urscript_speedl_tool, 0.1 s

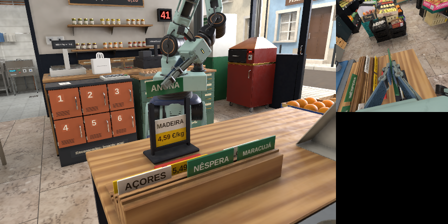R -12 126 757, -67 64 -37, -48 0 88, 4. Base. Camera 391, -1 29 96, 100 4 0

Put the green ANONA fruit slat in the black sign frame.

speedl(in_tool([-0.042, 0.083, -0.046, 0.00, 0.00, 0.00]), a=5)
rq_move(255)
set_base([0.000, 0.000, 0.00])
